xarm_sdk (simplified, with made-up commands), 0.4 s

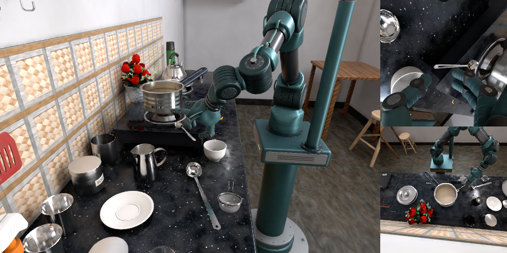R 428 367 144, 37 -44 -82, 69 -47 56, 33, tips 0 -30 145, 35 102 129, 12 21 147, -12 21 147, -35 102 129. Camera 361 1170 545, 10 -89 -44, -99 -11 0
arm.set_servo_cartesian([428.0, 366.7, 143.9, 145.7, 7.3, 50.9])
arm.set_gripper_position(221)
arm.move_thumb(0.0, -29.8, 144.9)
arm.move_index(34.5, 102.2, 129.4)
arm.move_middle(11.5, 21.1, 146.8)
arm.move_ring(-11.5, 21.2, 146.9)
arm.move_little(-34.5, 102.3, 129.0)

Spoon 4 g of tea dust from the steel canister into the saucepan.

arm.set_servo_cartesian([417.6, 370.4, 136.3, 138.2, 0.1, 40.2])
arm.set_gripper_position(185)
arm.move_thumb(0.0, -24.3, 144.8)
arm.move_index(34.5, 103.2, 129.4)
arm.move_middle(11.5, 21.5, 146.8)
arm.move_ring(-11.5, 21.6, 146.8)
arm.move_little(-34.5, 103.3, 129.0)
